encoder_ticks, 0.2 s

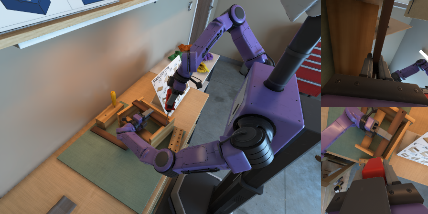R joints 132 13 66 111 -48 -69 79, 413 47 335, 24 12 -96, 46 -89 0, 46. L joints 48 21 114 47 123 93 -50, 529 14 145, -21 -98 0, 0 0 100, 16. Torso joints 846. Base. Camera 218 633 874, 27 -66 -70, -89 -45 9
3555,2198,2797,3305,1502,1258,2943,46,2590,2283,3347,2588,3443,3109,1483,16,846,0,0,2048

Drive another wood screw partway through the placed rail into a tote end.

3548,2195,2791,3303,1497,1263,2945,36,2593,2278,3346,2577,3442,3115,1478,0,846,0,0,2048
